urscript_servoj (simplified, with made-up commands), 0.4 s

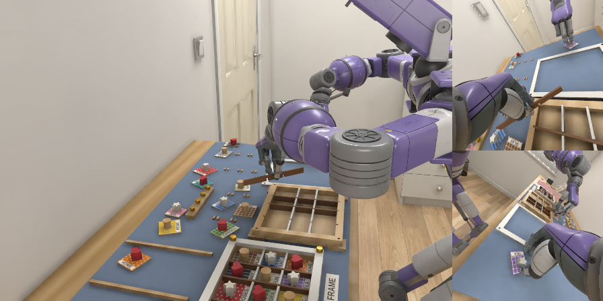R joints 117 82 -93 126 113 -58 -50, 367 -210 53, 0 0 -100, 7 100 0, 27, tips 15 26 124, 24 68 125, 6 68 126, -10 40 66. L joints 119 59 -89 122 85 -53 10, 461 101 80, -3 -2 -100, -57 82 0, 0, tips 15 -41 124, 24 -54 125, 5 -54 125, -10 -42 56. Torso joints 369. Base. Camera 289 1052 531, 29 -89 -37, -96 -29 -5
right: servoj([2.0357, 1.4246, -1.6154, 2.2059, 1.9716, -1.0185, -0.8686])
right: rq_move(184)
right: set_thumb([0.015, 0.026, 0.124])
right: set_index([0.024, 0.068, 0.125])
right: set_middle([0.006, 0.068, 0.126])
right: set_ring([-0.010, 0.040, 0.066])
left: servoj([2.0716, 1.0220, -1.5525, 2.1255, 1.4844, -0.9264, 0.1757])
left: rq_move(255)
left: set_thumb([0.015, -0.041, 0.124])
left: set_index([0.024, -0.054, 0.125])
left: set_middle([0.005, -0.054, 0.125])
left: set_ring([-0.010, -0.042, 0.056])
set_torso([0.369])
set_base([0.000, 0.000, 0.0000])

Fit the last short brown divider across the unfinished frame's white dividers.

right: servoj([2.0362, 1.4237, -1.6152, 2.2057, 1.9704, -1.0196, -0.8670])
right: rq_move(183)
left: servoj([1.9863, 1.3124, -1.4627, 2.0890, 2.0068, -1.1188, -0.7193])
left: set_thumb([0.017, -0.061, 0.116])
left: set_index([0.022, -0.045, 0.122])
left: set_middle([0.005, -0.046, 0.121])
